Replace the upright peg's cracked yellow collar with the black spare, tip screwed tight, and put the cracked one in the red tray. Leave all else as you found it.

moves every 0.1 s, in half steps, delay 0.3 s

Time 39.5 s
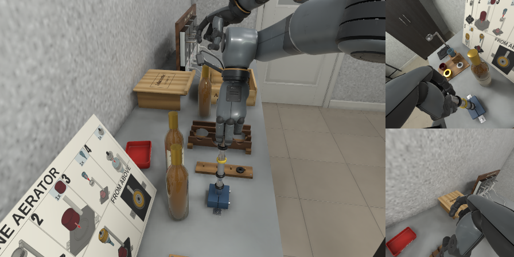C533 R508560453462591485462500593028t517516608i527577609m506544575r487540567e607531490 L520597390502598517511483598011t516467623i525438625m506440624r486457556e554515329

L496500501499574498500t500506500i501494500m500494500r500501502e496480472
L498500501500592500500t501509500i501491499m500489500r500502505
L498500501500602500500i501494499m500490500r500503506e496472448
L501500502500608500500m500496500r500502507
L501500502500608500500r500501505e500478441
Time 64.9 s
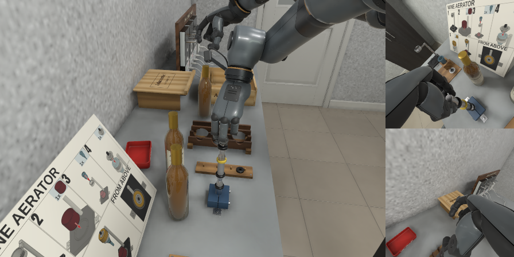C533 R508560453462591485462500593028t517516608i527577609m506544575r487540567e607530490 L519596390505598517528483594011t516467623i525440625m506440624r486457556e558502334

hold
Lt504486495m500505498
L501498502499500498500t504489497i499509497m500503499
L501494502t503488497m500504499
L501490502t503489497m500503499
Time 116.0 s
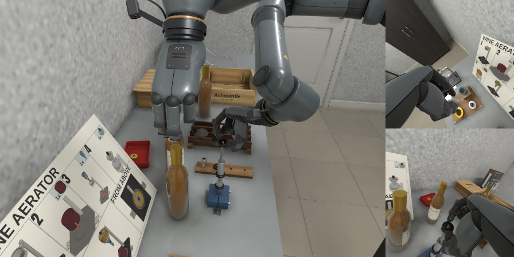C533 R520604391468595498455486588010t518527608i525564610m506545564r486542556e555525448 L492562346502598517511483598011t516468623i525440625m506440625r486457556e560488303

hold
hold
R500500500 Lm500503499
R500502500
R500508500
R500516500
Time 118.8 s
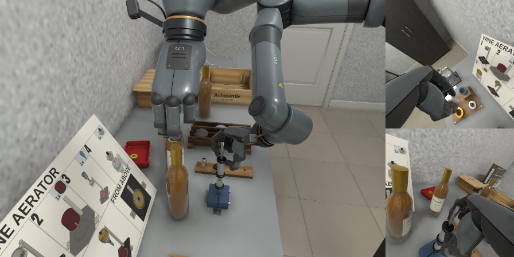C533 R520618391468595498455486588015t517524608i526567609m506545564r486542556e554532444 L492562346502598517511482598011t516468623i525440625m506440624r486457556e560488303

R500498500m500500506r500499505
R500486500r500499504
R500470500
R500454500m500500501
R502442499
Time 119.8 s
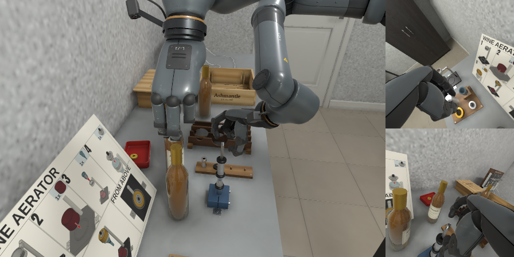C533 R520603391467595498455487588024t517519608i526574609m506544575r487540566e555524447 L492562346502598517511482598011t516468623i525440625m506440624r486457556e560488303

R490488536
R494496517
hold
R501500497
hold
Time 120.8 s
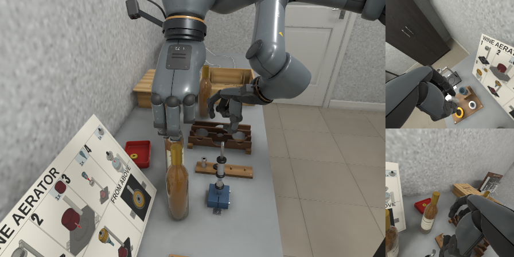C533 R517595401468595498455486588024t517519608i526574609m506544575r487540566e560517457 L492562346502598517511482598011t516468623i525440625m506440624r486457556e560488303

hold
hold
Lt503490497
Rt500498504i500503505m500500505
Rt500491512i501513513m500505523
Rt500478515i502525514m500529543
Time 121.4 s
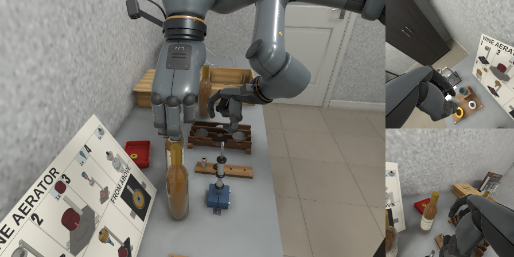C533 R517595401468595498455486588024t517519608i526574609m506544575r487540566e560517457 L492562346502598517511482598011t516468623i525440625m506440624r486457556e560488303

Rt500474510i502526507m500552542
Rt500479503m500555525
Ri501507499m500533506
Rt500496499m500517500
hold
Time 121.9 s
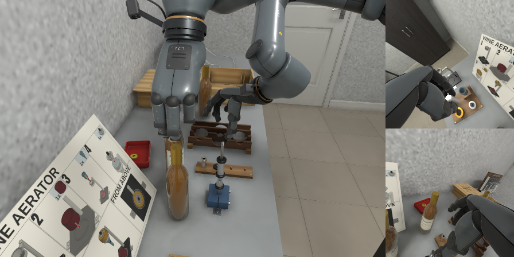C533 R517595401468595498455486588081t517494624i529603624m506581623r487540566e560517457 L492562346502598517511482598011t517468623i525440625m506440624r486457556e560488303

hold
R498508507t500505501i500497501m500498499
R497520514497502499500t500511501i499492501m500491499
R492536524497506497500t500510501i499489501m500489499
R487550535496506495500t500512500i499487500m500488500
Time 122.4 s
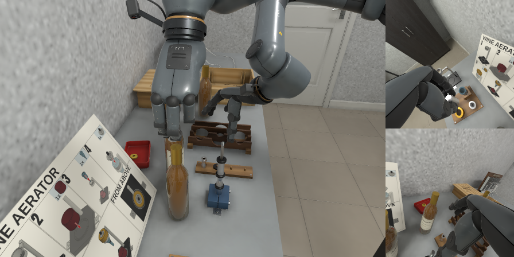C533 R517595401468595498455486588096t517488622i529607623m506607625r487540566e560517457 L492562346502598517511482598011t517468623i525440625m506440624r486457556e560488303

R486564543495508493500t500513500i499488500m500487500
R487570545495508493500t500513500i499488500m500487500
R487574545495508493500t500514500i499487500m500488500
R487576545493510494500t500513500i499488500m500488500
R486578543493510494500i499489500m500489500
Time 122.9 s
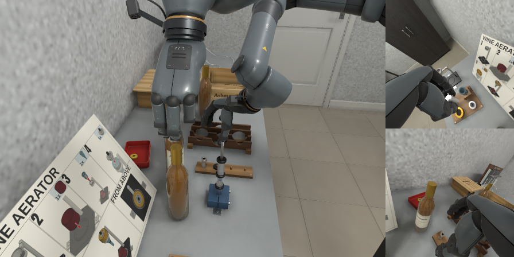C533 R515609410472596497460491591065t517507623i527588625m506589624r487540566e562521460 L492562346502598517511482598011t517468623i525440625m506440624r486457556e560488303

R487576541495508493500t500502500i500499500m500499500
R490570536496506495500t500498500i500499500m500499500
R493564528497506497500t500498500i500499500
R497552514t500503500i500496500m500496500
R498540505t500502500i500498500m500498500
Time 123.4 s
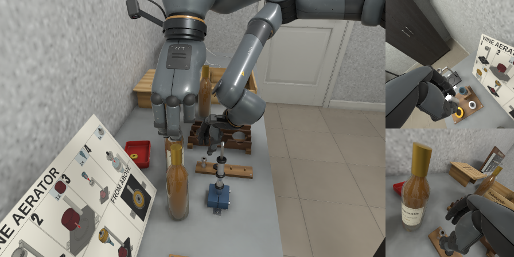C533 R511630422478597494467498594039t517520624i526575625m506576624r487540566e564531462 L492562346502598517511482598011t517468623i525440625m506440624r486457556e560488303

R500532500500500500500t500502500
R502524499t500506499i500497499m500498499r500500499
R502512499t500501500i500499500m500499500r500500501
Rt500504500i500498500m500498500r500500499 Lt501490497
R500500500t500498501i500501501m500500501r500500501
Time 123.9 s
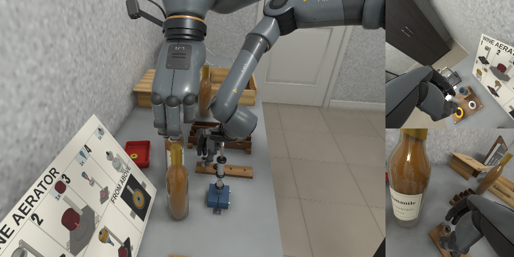C533 R510643425479598493469500595035t517521624i526572625m506573624r487540566e564539460 L492562346502598517511482598011t517468623i525440625m506440624r486457556e560488303

Ri500501500
Rt500498500
hold
hold
R499498498
hold
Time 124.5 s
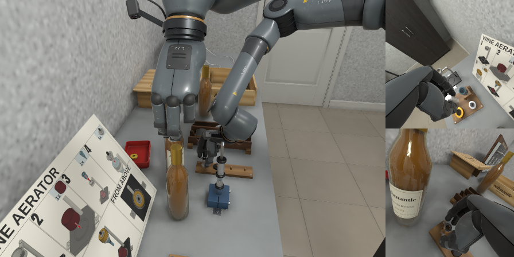C533 R510644425479597493469500595033t517522624i526571624m506572625r487540567e564540460 L492562346502598517511482598011t516468623i525440625m506440624r486457556e560488303

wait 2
Rt500505500i500496500m500495500
R499500498
Rt500505500i500496500m500495500
Rt500504500i500496500m500495500
Rt500504500i500496500m500495500
Rt500504500i500496500m500494500
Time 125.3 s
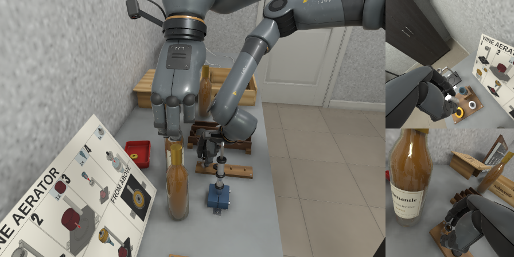C533 R510644424479597493469500595027t517525624i525569624m506569625r487540567e563540459 L492562346502598517511482598011t516468623i525440625m506440624r486457556e560488303

Rt500504500i500496500m500494500
Rt500504500i500496500m500494500
Rt500504500i500495500m500494500
Rt500502499i500499500m500498499
Rt501509497i500497498m500497497r500500498
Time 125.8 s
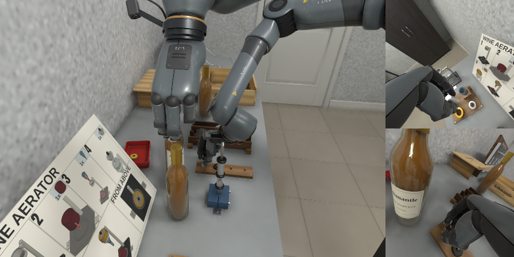C533 R510644424479597493469500595014t517531624i525563625m506561625r487540567e563540459 L492562346502598517511482598011t516468623i525440625m506440624r486457556e560488303

Rt501515495i500494497m500494496r500500497
Rt501517494i499492497m500492496
Rr500500497
Rt502515495r500500497
Rr500500497
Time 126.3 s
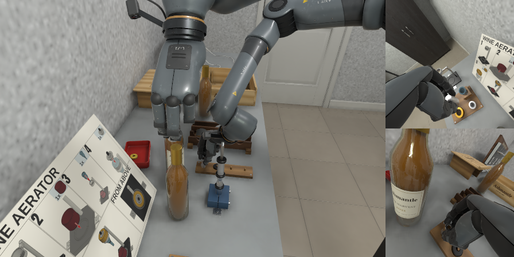C533 R510644424479597493469500595009t517534623i525561624m506558624r487540565e563540459 L492562346502598517511482598011t516468623i525440625m506440624r486457556e560488303

R500496500r500500497
R500484500
R500470500r500501497
R501454497
R504442492
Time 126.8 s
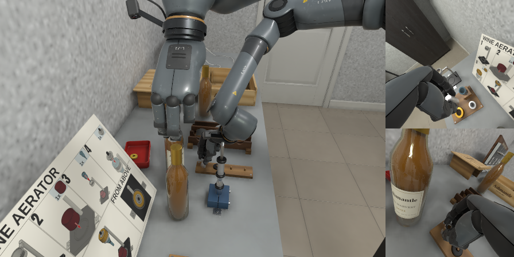C533 R510643424479598493469500595009t517534623i525561624m506558624r487541560e563540459 L492562346502598517511482598011t516468623i525440625m506440624r486457556e560488303

R504432488500498500500r500501498
R507426478500494500500
R511420466500494500500
R514416457499494498500
R514414452501492497500
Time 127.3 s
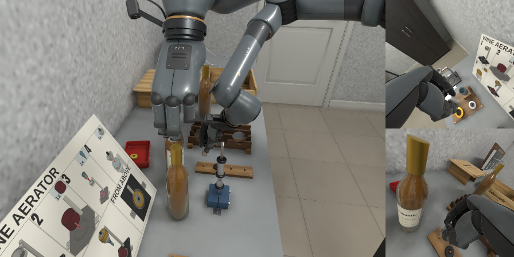C533 R511628422479597493468500595009t517534623i525561624m506558624r487542557e565532463 L492562346502598517511482598011t516468623i525440625m506440624r486457556e560488303

R514414450502490499500
R514414450500490500500
R515416448500490500500
R517420443500492500500
R520434437500492500500
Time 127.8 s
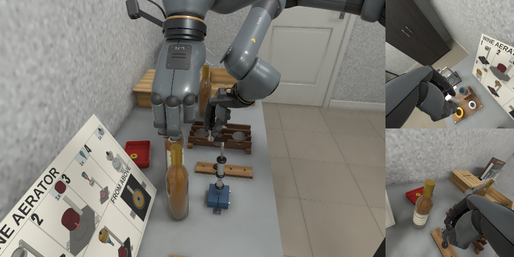C533 R514604410480598492461500592009t517534623i525561624m506558624r486542556e565521464 L492562346502598517511482598011t516468623i525440625m506440624r486457556e560488303

R520464433500492500500
R517494441501494497500
R509514467
R502520489
R500512500498498501500
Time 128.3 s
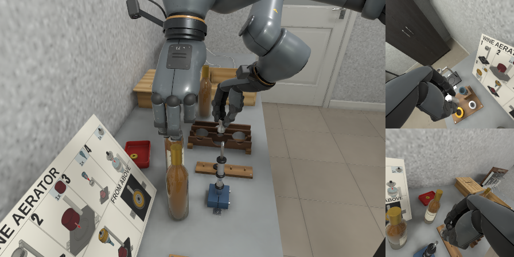C533 R520588393480598490453500588009t517534623i525561624m506558624r486542556e561514457 L492562346502598517511483598011t516468623i525440625m506440624r486457556e560488303

hold
hold
R502500499
hold
hold
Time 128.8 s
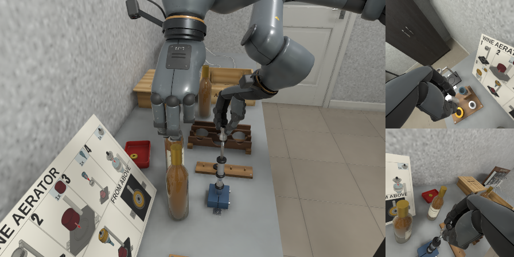C533 R520591390481598490452500588009t517534623i525561624m506558624r486542556e559516454 L492562346502598517511483598011t516468623i525440625m506440624r486457556e560488303

R500502500504500499500
R499506498508500497500
R499510496508500497500
R499510496506502498500
R501510497
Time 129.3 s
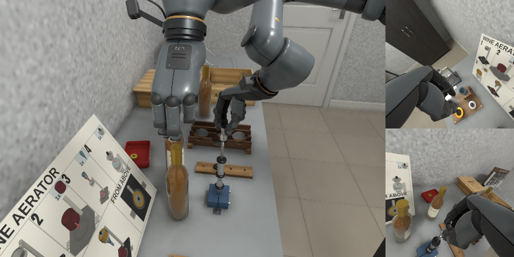C533 R520592390482598491452499588009t517534623i525561624m506558624r486542556e558516453 L492562346502598517511482598011t516468623i525440625m506440624r486457556e560488303

R502510499502500499500
R500510500
R500510500
R500508500
hold
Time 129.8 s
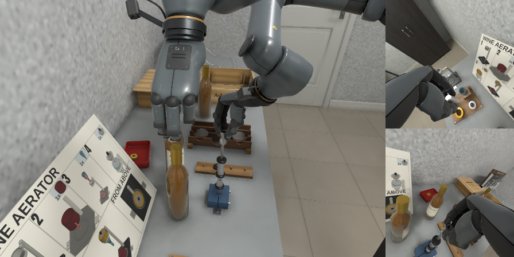C533 R520594390483598495453496588009t517534623i525561624m506558624r486542556e556518450 L492562346502598517511482598011t516468623i525440625m506440624r486457556e560488303

hold
hold
R502510499
R502520499
R500528500
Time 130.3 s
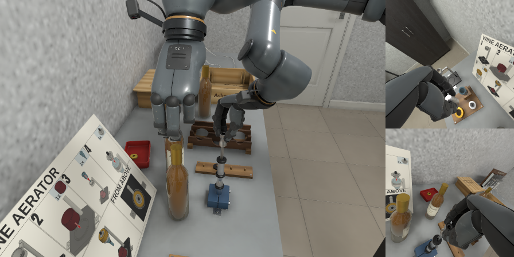C533 R520596390483598495453496588009t517534623i525561624m506558624r486542556e556518450 L492562346502598517511482598011t516468623i525440625m506440624r486457556e560488303

R500534500
R500534500
R502532499
R502522499
R500512500
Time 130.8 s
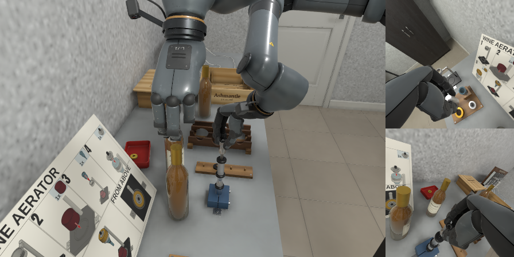C533 R520603390483598495453496588009t517534623i525561624m506558624r486542556e555522449 L492562346502598517511482598011t516468623i525440625m506440624r486457556e560488303

R499506498
hold
hold
Rt501510497i499493498m500495498
Rt500504499i500498499m500498499
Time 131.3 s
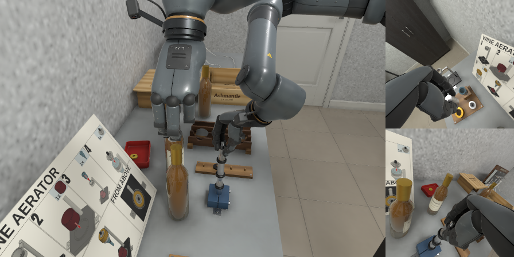C533 R520607390483598496453496588009t517534623i525561624m506558624r486542556e555524448 L492562346502598517511482598011t516468623i525440625m506440624r486457556e560488303

Rt500499500i500501500m500501500
Rt500499500i500501500m500501500
Rt500498500i500502500m500501500
Rt500498500i500502500m500502500
Rt500494500i501506500m500507500r500499502
Rt500491500i501509500m500513499r500499505
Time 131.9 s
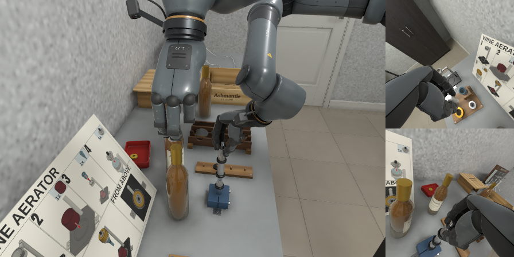C533 R520607390483598495453496588012t517533623i525563624m506560625r486542556e555524448 L492562346502598517511482598011t516468623i525440625m506440624r486457556e560488303

Ri501506500r500498507
Rt500495500m500505500r500499506
Rr500499505
Rr500500503
R503498501m500499500r500500502
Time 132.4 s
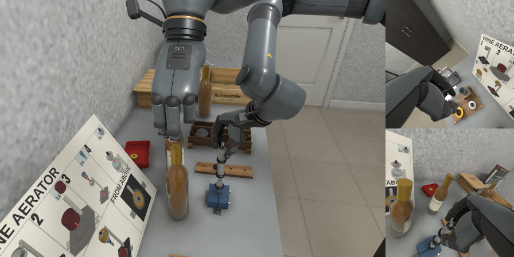C533 R520607390483598495453496588031t517524623i526572624m506572624r487541561e555524448 L492562346502598517511482598011t516468623i525440625m506440624r486457556e560488303

R503488501
R500476500
R500460500
R500448500
R500454500
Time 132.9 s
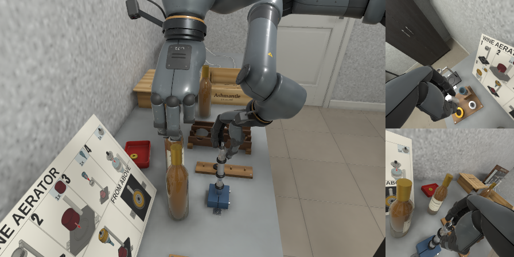C533 R520606390483598495452496588033t517522623i526572624m506572624r487540566e555524448 L492562346502598517511482598011t516468623i525440625m506440624r486457556e560488303

R500468500
R502486499
R500496500
hold
hold
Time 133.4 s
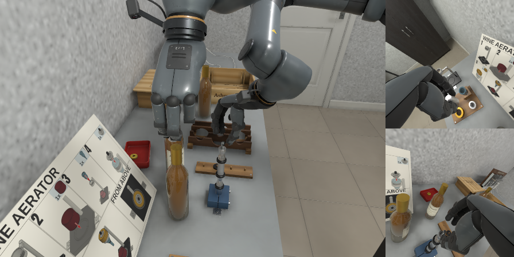C533 R520595390483598495453496588033t517522623i526572624m506572624r487540566e556518450 L492562346502598517511482598011t516468623i525440625m506440624r486457556e560488303

hold
Rt500496501i500505501m500496498
Rt500485502i502516502m500484488
Rt500474501i502526501m500474470
Rt500471498i502526498m500477461
Rt501479497i502517497m500490470
Rm500498481
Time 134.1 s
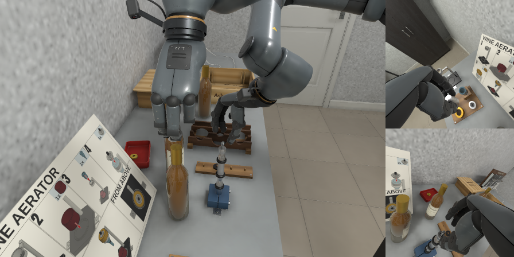C533 R520595390483598495453496588038t517517624i526578626m506565620r487540566e556518450 L492562346502598517511482598011t516468623i525440625m506440624r486457556e560488303

hold
Rm500500495
Rt499502500i499493501
R505506507t500507501i499487501
R509516518498500501500t500511501i499485498
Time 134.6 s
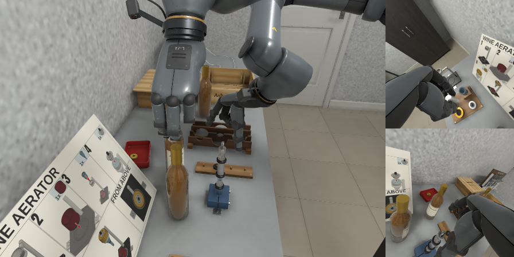C533 R520595390483598495453496588070t517488622i529605624m506544577r487540566e556518450 L492562346502598517511482598011t516468623i525440625m506440624r486457556e560488303

R517532534499498503500t500513500i499488494
R525548551499498503500t499513494i499488486
R528560560497498503500t500514487i499489487
R528568564496498501500t500512485i499491491
R520574565496500501500t500510490i500496497
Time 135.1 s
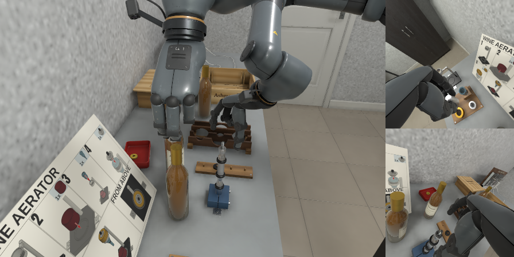C533 R522599394482598495452496588050t517499623i527587622m506544575r487540566e558519453 L492562345502598518511482598011t516468623i525440625m506440624r486457556e560488303

R509578560497498503500t500503496i500497499
R498582554497498503500t500503499i500499500
R488586549497498503500i500497499e511528513
R480588546496498501500i500499500e505532502
R477586541496498501500i500501500
